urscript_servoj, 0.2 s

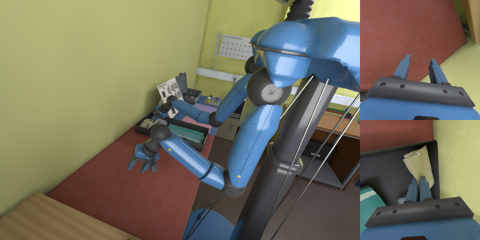R joints 13 15 85 7 -66 78, 647 -318 88, 57 -1 -82, 82 -2 57, 9. L joints 2 -5 125 1 -95 -63, 472 224 149, 42 -1 -91, 80 48 37, 50. Torso joints 728. Base. Camera 183 761 704, 21 -87 -45, -94 -30 14
servoj([0.2251, 0.2677, 1.4788, 0.1303, -1.1502, 1.3533]) # right
rq_move(231) # right
servoj([0.0343, -0.0916, 2.1764, 0.0242, -1.6500, -1.0980]) # left
rq_move(119) # left
set_torso([0.728])
set_base([0.000, 0.000, 0.0000])

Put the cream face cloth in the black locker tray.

servoj([0.2377, 0.1896, 1.5121, 0.1356, -1.1240, 1.3359]) # right
rq_move(241) # right
set_base([0.000, 0.000, 0.0001])
